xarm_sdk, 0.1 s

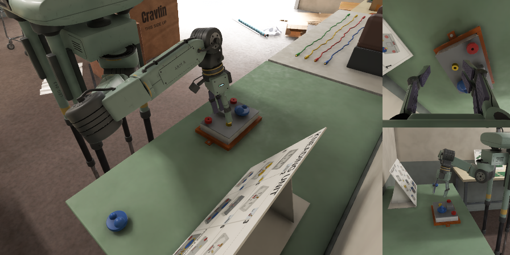R 580 136 122, 24 9 -97, -86 48 -17, 70. Base. Camera 943 -399 622, -52 54 -66, 74 67 -3
arm.set_servo_cartesian([579.7, 136.0, 122.4, -169.8, 11.1, -117.0])
arm.set_gripper_position(498)
base.move(0.0, 0.0, 0.0)

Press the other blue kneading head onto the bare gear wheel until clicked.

arm.set_servo_cartesian([578.9, 76.1, 120.4, -164.1, 10.4, -111.9])
base.move(-0.2, 0.1, 0.0)
